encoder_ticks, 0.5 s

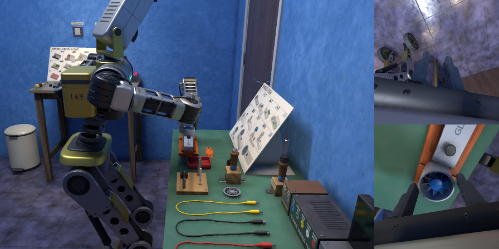R joints 71 -14 -81 75 -112 98 147, 354 155 64, 0 0 -100, -87 -50 0, 68. L joints -63 9 103 113 -109 115 75, -118 534 113, 0 0 -100, 65 76 0, 27. Torso joints 378. Base. Camera 217 -1203 570, 9 94 -33, 100 -9 2
2853,1885,1123,2905,776,3163,3716,68,1327,2149,3222,3339,808,3358,2898,27,378,0,0,2048

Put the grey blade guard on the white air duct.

2894,1886,1127,2915,817,3170,3629,68,1327,2149,3222,3339,808,3358,2899,27,378,0,0,2048
